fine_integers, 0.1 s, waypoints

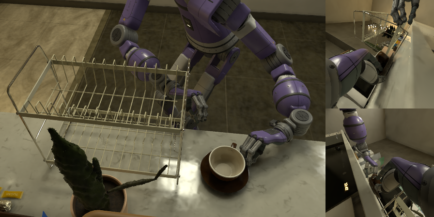R 307 368 34, 27 84 -47, -41 54 73, 13, tips 15 33 124, 21 61 125, 4 61 126, -12 61 122. L 304 576 24, 79 18 -58, -59 44 -67, 15, tips 15 -32 124, 21 -63 125, 4 -61 126, -12 -62 122. Camera 776 754 799, -40 -50 -77, -78 62 0
30669,36842,3375,-3375,23455,12742,1301,1485,3263,12423,2099,6064,12517,408,6062,12563,-1246,6115,12185,30361,57591,2369,-12539,18350,-4193,1517,1537,-3167,12443,2094,-6266,12514,371,-6101,12559,-1242,-6233,12158

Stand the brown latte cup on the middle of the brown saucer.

30678,36793,3435,-3407,23516,12716,1312,1458,3316,12370,2097,6069,12516,410,6154,12503,-1247,6109,12187,31502,57580,2269,-12669,18263,-4208,1146,1537,-3267,12443,2070,-5983,12416,371,-6101,12459,-1225,-6174,12140
